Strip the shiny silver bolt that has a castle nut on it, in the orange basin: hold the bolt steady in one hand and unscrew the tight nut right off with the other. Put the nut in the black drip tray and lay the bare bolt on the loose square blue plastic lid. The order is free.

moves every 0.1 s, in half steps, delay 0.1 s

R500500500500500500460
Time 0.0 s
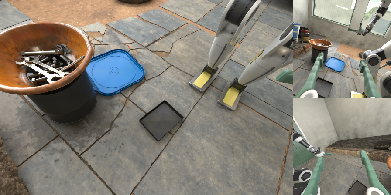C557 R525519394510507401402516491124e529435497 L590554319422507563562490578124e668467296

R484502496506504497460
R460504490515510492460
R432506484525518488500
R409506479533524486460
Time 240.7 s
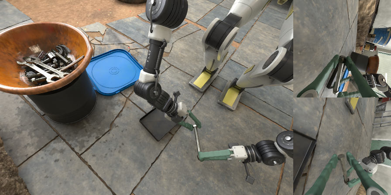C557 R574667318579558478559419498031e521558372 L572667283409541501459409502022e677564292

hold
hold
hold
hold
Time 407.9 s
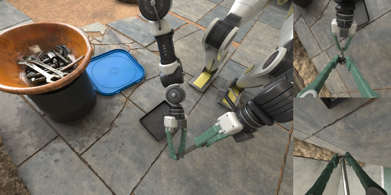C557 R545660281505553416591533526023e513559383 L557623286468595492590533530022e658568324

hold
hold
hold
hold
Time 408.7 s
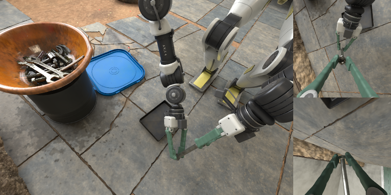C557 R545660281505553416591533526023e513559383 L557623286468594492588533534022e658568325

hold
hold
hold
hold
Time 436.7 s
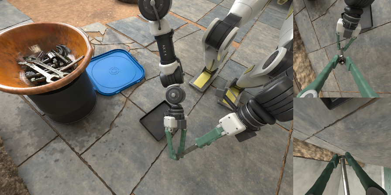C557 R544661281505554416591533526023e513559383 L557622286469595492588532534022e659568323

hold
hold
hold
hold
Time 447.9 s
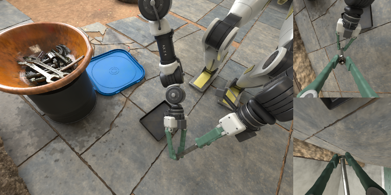C557 R544661281505554416591533526023e513559383 L557622286469595492588532534022e659568323

hold
hold
hold
hold
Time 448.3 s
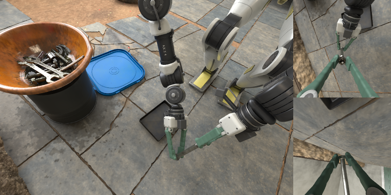C557 R544661281505554416591533526023e513559383 L557622286469595492588532534022e659568323

hold
hold
hold
hold
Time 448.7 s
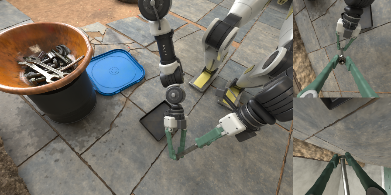C557 R544661281505554416591533526023e513559383 L557622286469595492588532534022e659568323

hold
hold
hold
hold
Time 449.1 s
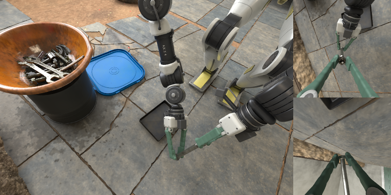C557 R544661281505554416591533526023e513559383 L557622286469595492588532534022e659568323

hold
hold
hold
hold
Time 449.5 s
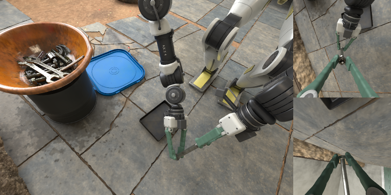C557 R544661281505554416591533526023e513559383 L557622286469595492588532534022e659568323

hold
hold
hold
hold
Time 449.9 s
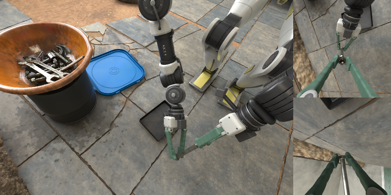C557 R544661281505554416591533526023e513559383 L557622286469595492588532534022e659568323

hold
hold
hold
hold
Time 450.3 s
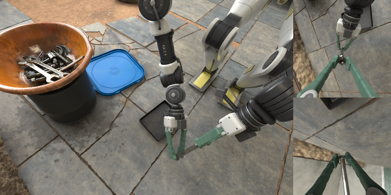C557 R544661281505554416591533526023e513559383 L557622286469595492588532534022e659568323

hold
hold
hold
hold
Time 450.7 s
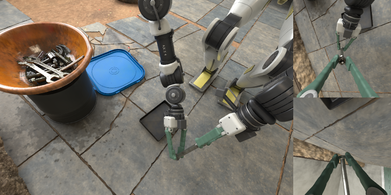C557 R544661281505554416591533526023e513559383 L557622286469595492588532534022e659568323

hold
Le508500489
hold
Le508500489
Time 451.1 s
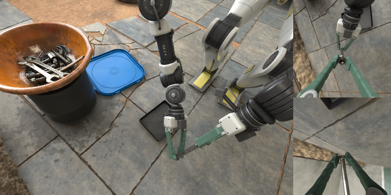C557 R544661281505554416591533526023e513559383 L557622286469595491588532534022e660569320

hold
L501500498
Le504500493
hold
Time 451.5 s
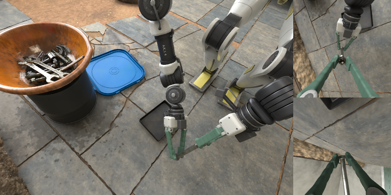C557 R544661281505554416591533526023e513559383 L557622286469595492588532534022e661569319

hold
Le499500490
hold
L504496497
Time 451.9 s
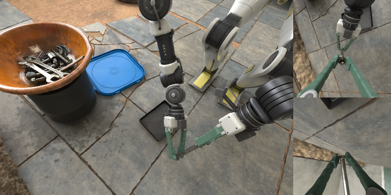C557 R544661281505554416591533526023e513559383 L557622286469595491588532534022e662569315

L503488504
L504482500
L508482498
L506482501
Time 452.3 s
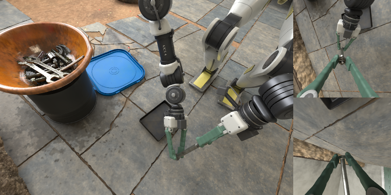C557 R544661281505554416591533526023e513559383 L558619286469595492588532534022e662569318

L505482503
R489498512500502500500 L504486502
R474498527501508498500e479498518 L502490501
R458498545501512498500e471498532 L501496503
